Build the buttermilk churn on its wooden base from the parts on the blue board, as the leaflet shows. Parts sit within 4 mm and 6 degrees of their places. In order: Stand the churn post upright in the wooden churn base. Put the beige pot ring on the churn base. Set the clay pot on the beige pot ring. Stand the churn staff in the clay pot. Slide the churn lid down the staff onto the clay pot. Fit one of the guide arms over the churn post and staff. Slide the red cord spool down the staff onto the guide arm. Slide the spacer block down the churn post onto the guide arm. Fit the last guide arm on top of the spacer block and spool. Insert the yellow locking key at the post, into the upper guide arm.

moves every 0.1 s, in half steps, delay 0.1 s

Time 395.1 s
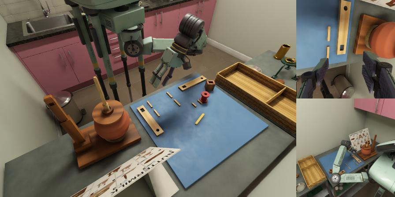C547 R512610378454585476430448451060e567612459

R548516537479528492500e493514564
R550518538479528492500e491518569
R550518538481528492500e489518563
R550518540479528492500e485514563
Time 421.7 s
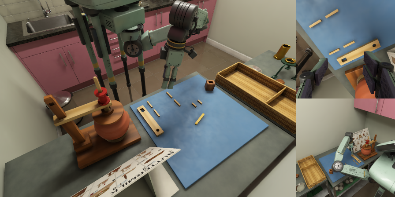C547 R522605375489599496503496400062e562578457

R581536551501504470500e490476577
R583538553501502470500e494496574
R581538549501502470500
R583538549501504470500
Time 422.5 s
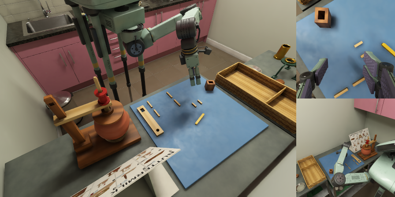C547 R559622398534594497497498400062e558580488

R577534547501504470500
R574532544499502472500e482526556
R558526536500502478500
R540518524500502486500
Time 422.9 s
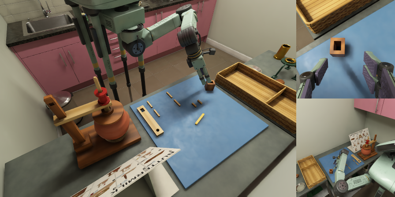C547 R575630408553585496494499400062e555584500

R519508510499500492500
R506504503
hold
hold
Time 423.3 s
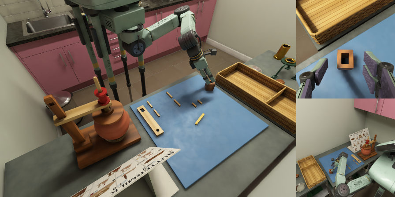C547 R579631410557582496494500400062e554585502

R510524501
R520548500502502500500
R524554499
R520548498
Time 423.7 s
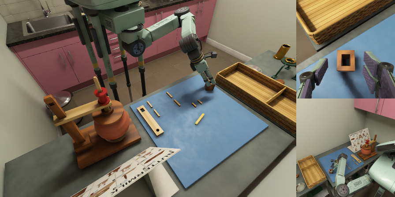C547 R582638410557582496493500400062e555589503

R514538500
R510526499500500500460
R506516499500500500460
R502506498500500500460
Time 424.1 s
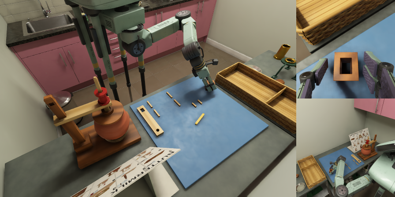C547 R585646410557582497493501400059e556592502

R500502500500500500460
R500500500500500500460
R500500500500500500461
hold
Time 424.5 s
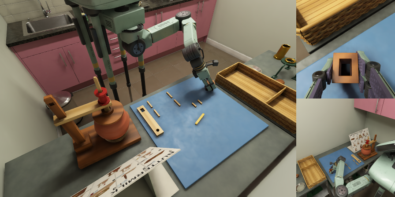C547 R585646410557582496493501400035e556592502

hold
hold
R500476500
R498452498498502500500
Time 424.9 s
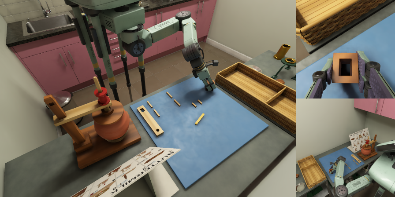C547 R585646410557582497493501400035e556591502

R489444489498508500500
R480444478498516500500
R470436463498526502500
R461426454498532502500
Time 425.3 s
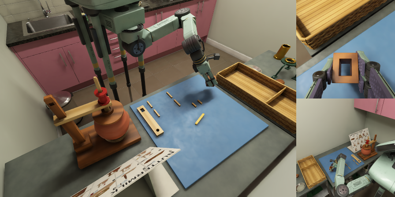C547 R582633406556582490484499401035e554587502

R453424451498534502500
R447426450498536502500
R445430454498536502500
R441432453498536502500
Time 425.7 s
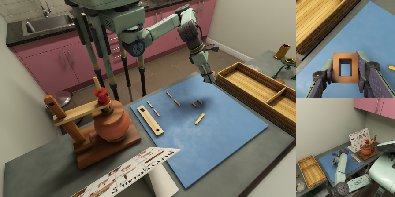C547 R573618397552582477462498408035e555583499

R439432453498536502500
R436436455498536500500
R432438457498536500500
R430440458498536500500
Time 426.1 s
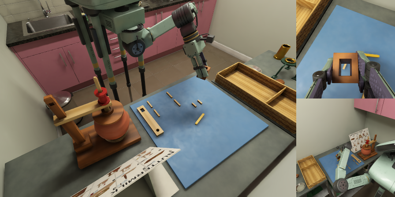C547 R557602386541582461435496424035e556577491

R430442458498536502500
R428444458498536502500
R424444458500536500500
R422446459500536500500
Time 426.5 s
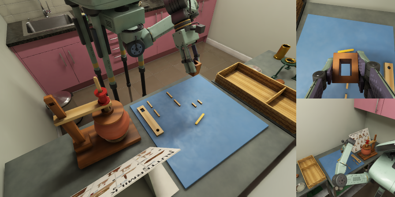C547 R543590377530582451419495442035e558574484

R418448459498536500500e507484438
R420452461498536500500
R418454461498536500500
R414454461498536500500e495482431
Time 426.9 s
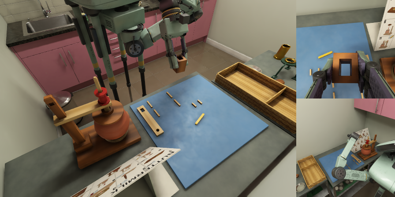C547 R523577368514582444405496469035e558568467

R412454460498536500500e500498407
R414458461498534500500e496498407
R414462461498536500500e486488420
R410462462498536500500e480486421
